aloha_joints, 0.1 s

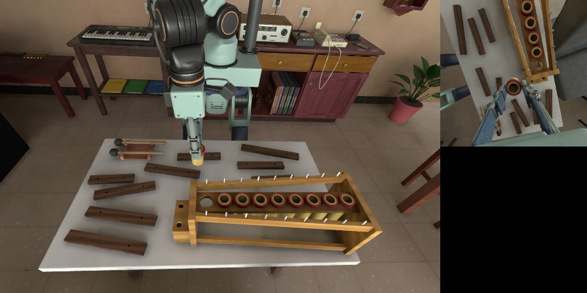R joints 58 46 67 104 -44 63 -65, 499 -70 996, -1 6 -100, 100 0 -1, 39. Torso joints 392. Base. Camera 882 -42 1376, -71 6 -71, 3 100 5
[1.007, 0.804, 1.172, 1.810, -0.761, 1.102, -1.143, 0.28, 0.392, 0.000, 0.000, 0.000]

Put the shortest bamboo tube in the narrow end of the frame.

[0.873, 0.875, 1.145, 1.625, -0.783, 1.186, -1.140, 0.22, 0.392, 0.000, 0.000, 0.000]
